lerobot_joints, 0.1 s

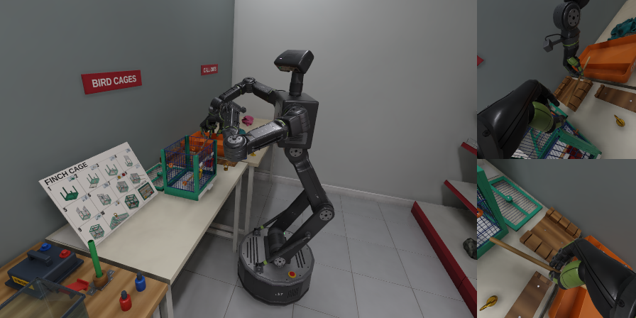R joints 110 50 -124 105 80 -54 71, 501 -223 178, -24 18 -96, 95 -15 -26, 5, tips 15 36 124, 24 56 125, 6 56 125, -10 43 56, -22 42 51. L joints 71 33 -67 125 49 -70 43, 432 -20 276, 18 -18 -97, -68 68 -26, 11, tips 15 -28 125, 15 -65 126, 6 -44 74, -10 -40 66, -21 -39 60. Torso joints 469. Base. Camera 286 1256 691, 1 -91 -41, -100 -3 5
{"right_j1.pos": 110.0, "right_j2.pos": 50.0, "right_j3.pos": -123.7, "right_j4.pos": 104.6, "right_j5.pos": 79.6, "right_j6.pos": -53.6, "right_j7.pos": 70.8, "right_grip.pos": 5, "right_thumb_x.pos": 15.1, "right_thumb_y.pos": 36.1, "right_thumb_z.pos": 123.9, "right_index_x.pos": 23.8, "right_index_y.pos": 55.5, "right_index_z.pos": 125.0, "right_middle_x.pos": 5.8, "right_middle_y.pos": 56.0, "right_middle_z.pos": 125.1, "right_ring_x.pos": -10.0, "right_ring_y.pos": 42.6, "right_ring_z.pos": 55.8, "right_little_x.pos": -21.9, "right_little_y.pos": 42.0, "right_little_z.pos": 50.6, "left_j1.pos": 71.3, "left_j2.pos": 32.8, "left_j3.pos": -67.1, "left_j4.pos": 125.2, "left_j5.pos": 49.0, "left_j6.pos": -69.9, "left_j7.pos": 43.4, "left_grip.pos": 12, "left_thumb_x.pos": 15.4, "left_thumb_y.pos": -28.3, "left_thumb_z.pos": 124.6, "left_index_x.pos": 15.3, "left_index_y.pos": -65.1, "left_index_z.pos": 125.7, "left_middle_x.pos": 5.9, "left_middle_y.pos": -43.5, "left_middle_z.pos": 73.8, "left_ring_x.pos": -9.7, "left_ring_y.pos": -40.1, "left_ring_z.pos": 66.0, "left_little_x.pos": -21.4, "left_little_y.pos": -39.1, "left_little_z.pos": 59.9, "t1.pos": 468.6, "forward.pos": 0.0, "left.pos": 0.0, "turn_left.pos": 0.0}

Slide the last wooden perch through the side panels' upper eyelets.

{"right_j1.pos": 108.8, "right_j2.pos": 44.9, "right_j3.pos": -122.7, "right_j4.pos": 103.0, "right_j5.pos": 77.8, "right_j6.pos": -55.8, "right_j7.pos": 81.6, "right_grip.pos": 0, "right_thumb_x.pos": 16.3, "right_thumb_y.pos": 48.0, "right_thumb_z.pos": 119.6, "right_index_x.pos": 21.8, "right_index_y.pos": 49.1, "right_index_z.pos": 122.7, "right_middle_x.pos": 5.9, "right_middle_y.pos": 50.3, "right_middle_z.pos": 121.6, "right_ring_x.pos": -10.5, "right_ring_y.pos": 42.1, "right_ring_z.pos": 56.4, "right_little_x.pos": -21.5, "right_little_y.pos": 42.0, "right_little_z.pos": 50.5, "left_j1.pos": 71.2, "left_j2.pos": 32.8, "left_j3.pos": -67.1, "left_j4.pos": 125.4, "left_j5.pos": 48.8, "left_j6.pos": -70.0, "left_j7.pos": 43.6, "left_grip.pos": 11, "left_thumb_x.pos": 15.7, "left_thumb_y.pos": -28.8, "left_thumb_z.pos": 124.7, "left_index_x.pos": 15.1, "left_index_y.pos": -64.8, "left_index_z.pos": 125.5, "left_middle_x.pos": 5.8, "left_middle_y.pos": -43.5, "left_middle_z.pos": 73.9, "left_ring_x.pos": -9.7, "left_ring_y.pos": -40.2, "left_ring_z.pos": 65.4, "left_little_x.pos": -21.3, "left_little_y.pos": -39.1, "left_little_z.pos": 59.9, "t1.pos": 468.9, "forward.pos": 0.0, "left.pos": 0.1, "turn_left.pos": 0.0}
